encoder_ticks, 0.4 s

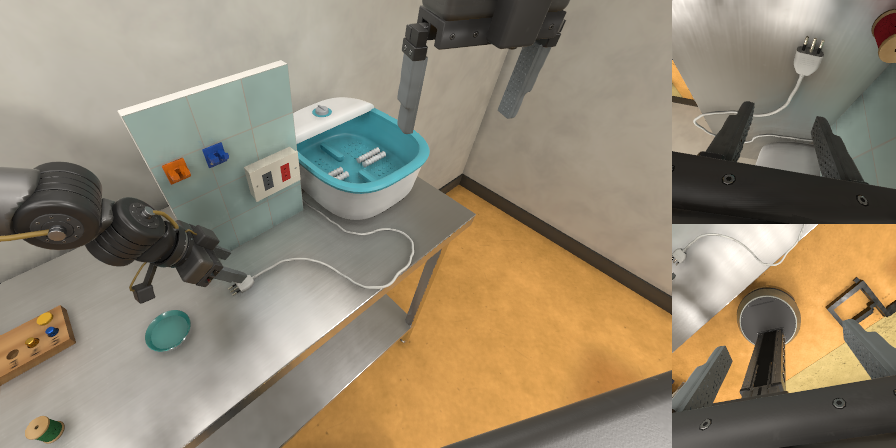R joints 149 31 -108 115 -84 51 168, 398 -227 455, 0 0 -100, 0 -100 0, 110. L joints 102 29 -124 113 -29 -8 -79, 520 85 115, 20 -48 -85, 92 39 0, 58. Torso joints 835. Camera 127 -20 629, 64 -17 -75, -25 -97 0
3741,2405,820,3356,1095,2624,3962,110,3207,2376,640,3332,1714,1959,1155,58,835

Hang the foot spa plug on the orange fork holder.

3741,2405,819,3355,1094,2624,3961,110,3191,2373,637,3313,1722,1961,1138,58,835
